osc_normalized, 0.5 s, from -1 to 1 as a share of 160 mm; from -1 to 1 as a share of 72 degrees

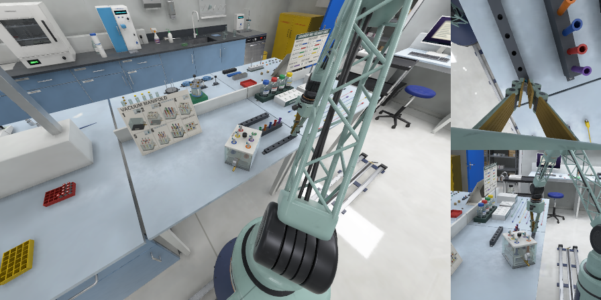R 451 -649 48, 0 -1 -100, 89 -46 1, 11. Base. Head -33 48. Camera 47 167 727, 57 -36 -74, -54 -84 0

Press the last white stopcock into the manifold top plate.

[0.028, 0.180, 0.351, 0.014, -0.002, -0.038, 1.00, 0.000, 0.000, 0.000, 0.000, 0.000]
